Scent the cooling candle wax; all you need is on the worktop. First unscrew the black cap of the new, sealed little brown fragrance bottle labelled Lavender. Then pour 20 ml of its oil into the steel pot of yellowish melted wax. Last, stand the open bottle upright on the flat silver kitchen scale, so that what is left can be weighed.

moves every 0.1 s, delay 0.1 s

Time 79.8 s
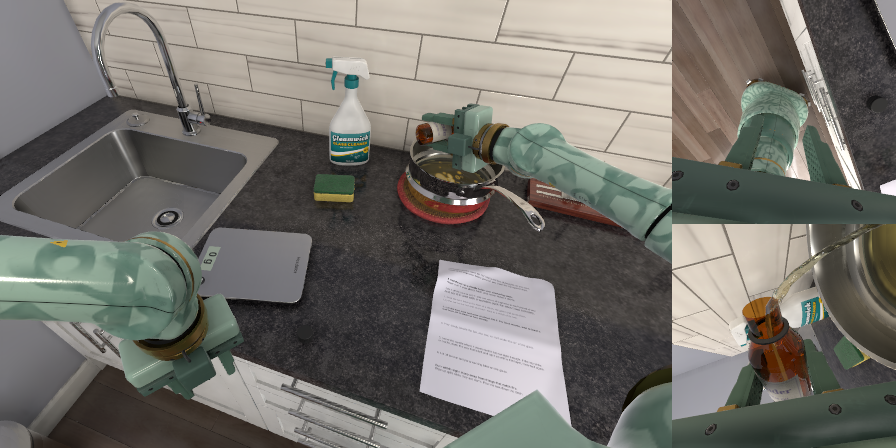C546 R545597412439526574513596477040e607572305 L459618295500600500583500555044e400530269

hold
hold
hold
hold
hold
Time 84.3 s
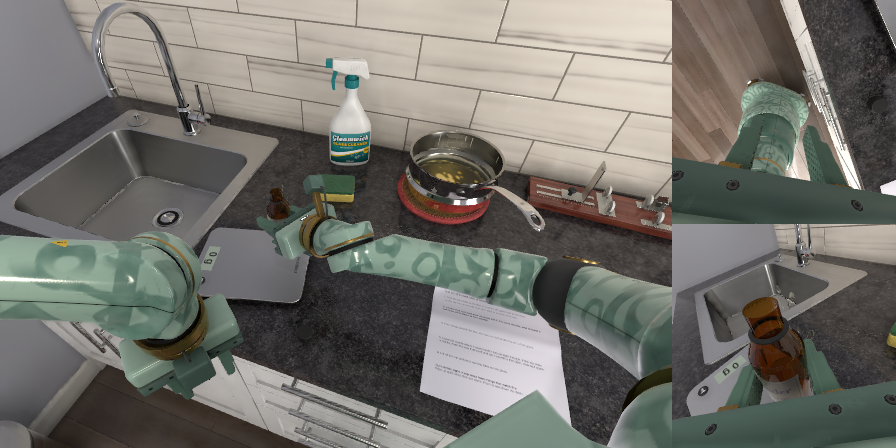C546 R464623369429534561566502575040e571594311 L459618295500600500583500555044e400530269

R484523489501489499500
R492516494500492500500
R497509497500496500500
hold
hold
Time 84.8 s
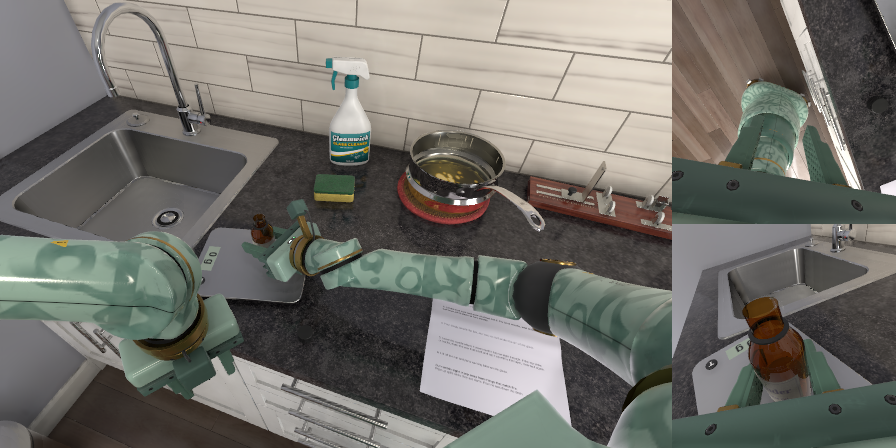C546 R459631366422534553556500583040e568595311 L459618295500600500583500555044e400530269

hold
hold
R501501500
R500503500
R500505500
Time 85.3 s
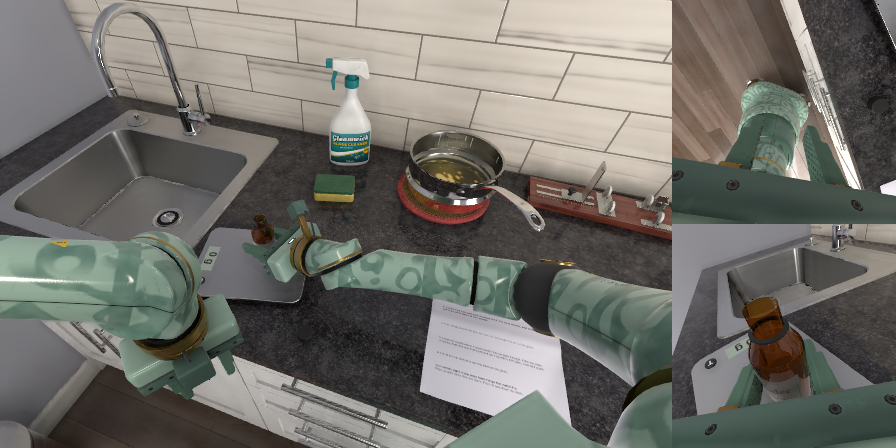C546 R459631366422534553556500583040e567595311 L459618295500600500583500555044e400530269

R500505500
R500504499
R500503499
R500499500
hold
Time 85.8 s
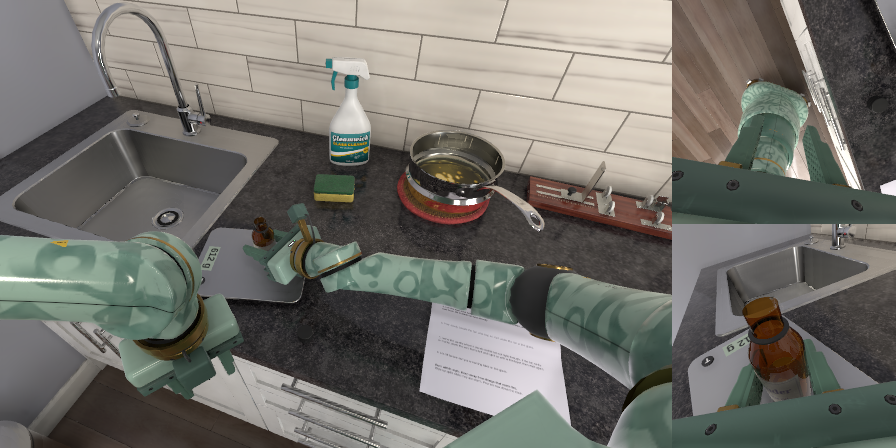C546 R459633366422534553556500583040e567596311 L459618295500600500583500555044e400530270

R500499500
hold
hold
hold
R500500499500500500540
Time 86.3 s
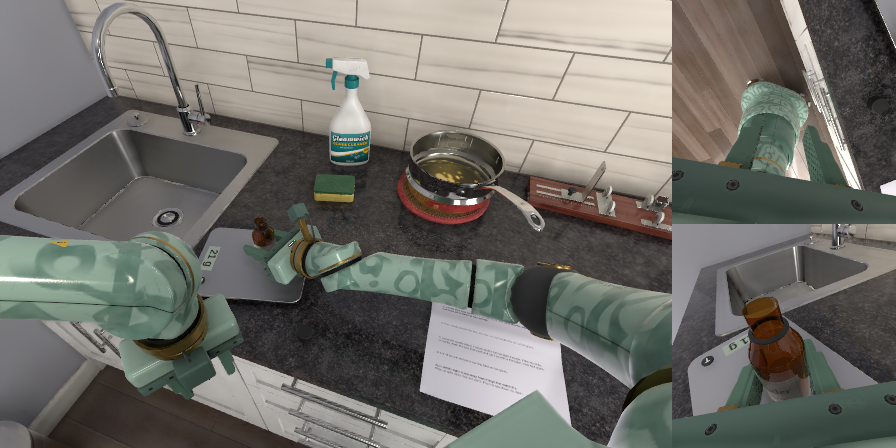C546 R459633366422534553556500583040e567596311 L459618295500600500583500555044e400530270

R500500499500500500540
R500499499500500500536
hold
R501499500
R506496496
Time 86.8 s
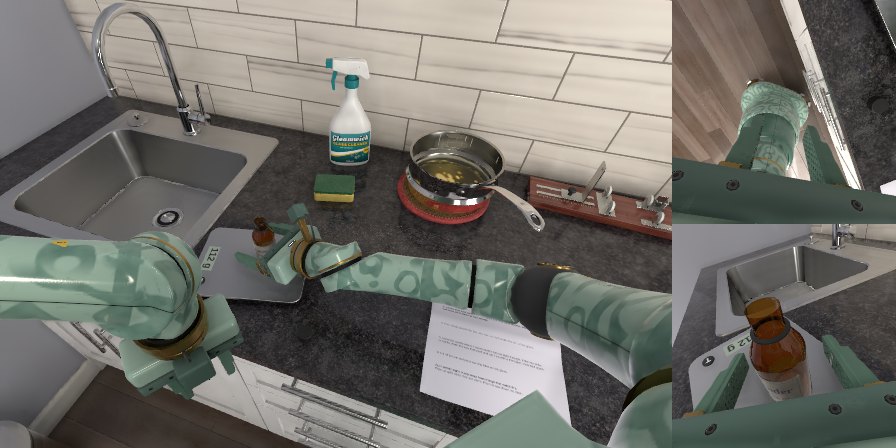C546 R459633366422534553556500583082e567596311 L459618295500600500583500555044e400530269

R514491490
R521482486
R524473483
R522466484
R519462487
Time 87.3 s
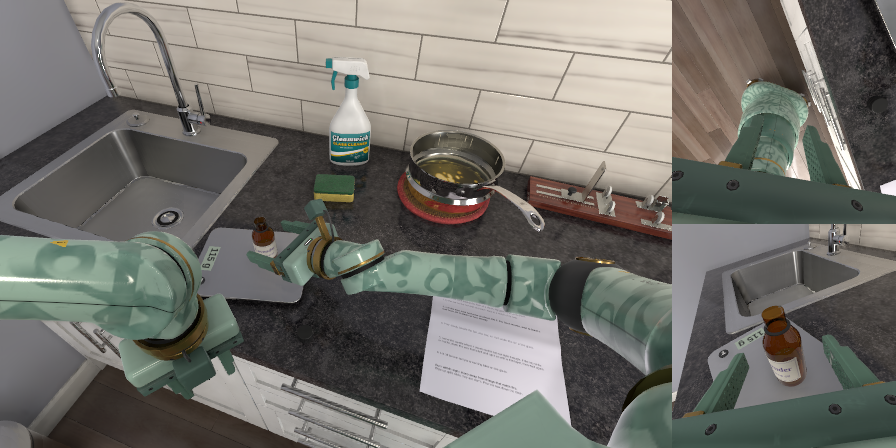C546 R469622359422534553556500583082e581590311 L459618295500600500583500555044e400530269

R514462491
R509466493
R504477496
R501490499
hold
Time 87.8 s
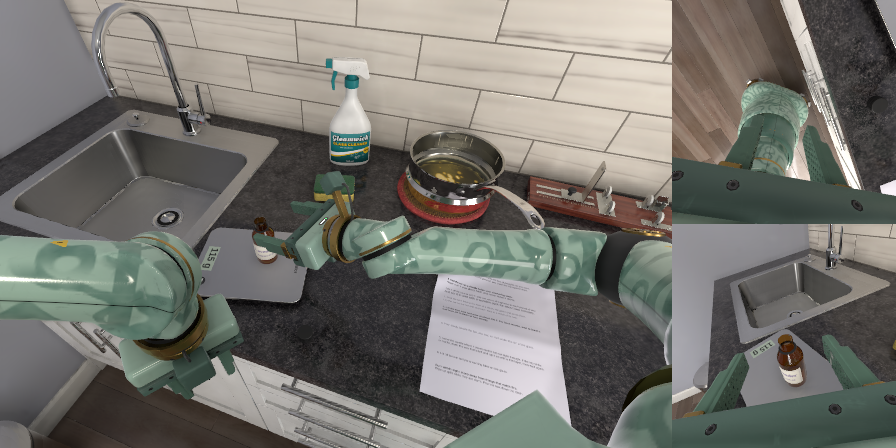C546 R474608356422534553556500583082e587583314 L459618295500600500583500555044e400530270

R500499500
hold
hold
hold
hold
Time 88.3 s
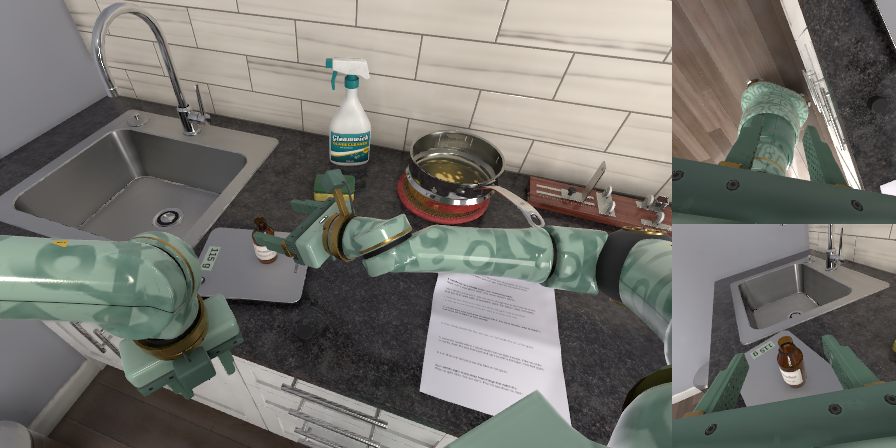C546 R474608356422534553556500583082e587583314 L459618295500600500583500555044e400530270

hold
hold
hold
hold
hold
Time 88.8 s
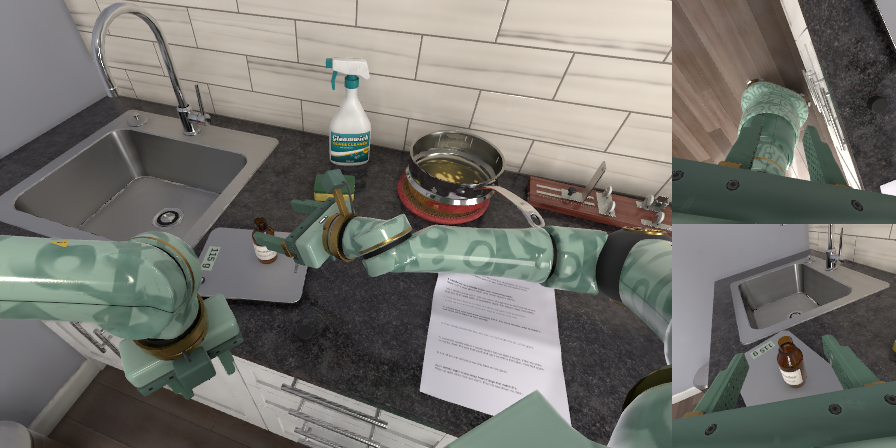C546 R474608356422534553556500583082e587583314 L459618295500600500583500555044e400530269

hold
hold
hold
hold
hold
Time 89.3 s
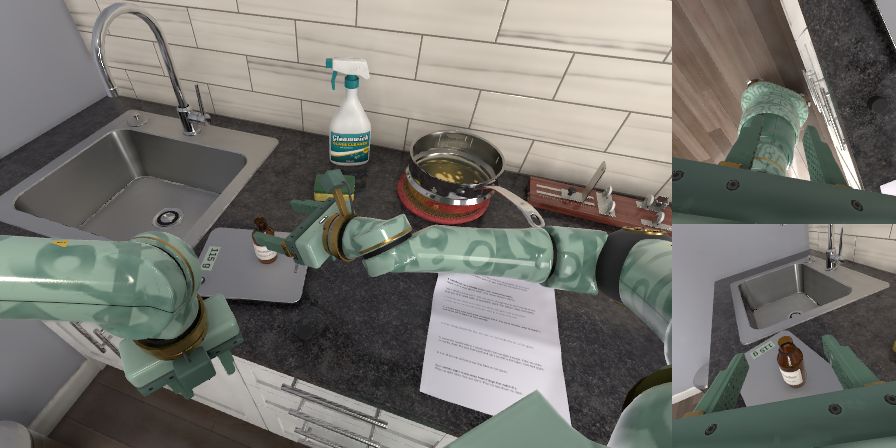C546 R474608356422534553556500583082e587583314 L459618295500600500583500555044e400530269

hold
hold
hold
hold
hold
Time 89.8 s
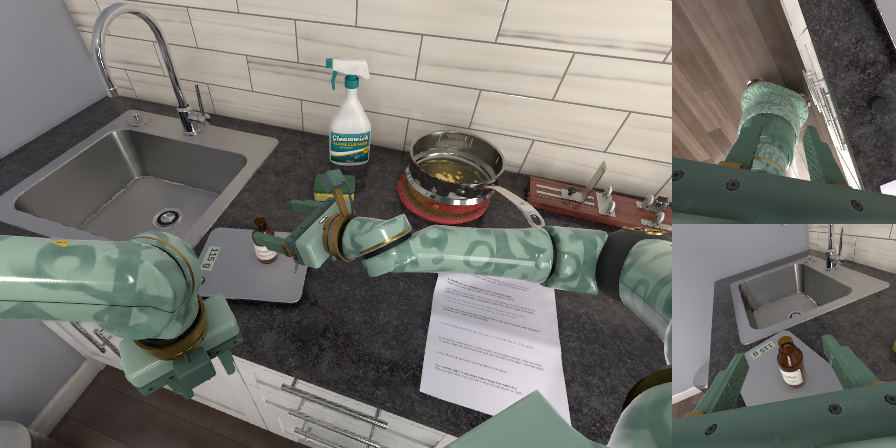C546 R474608356422534553556500583082e587583314 L459618295500600500583500555044e400530269

done
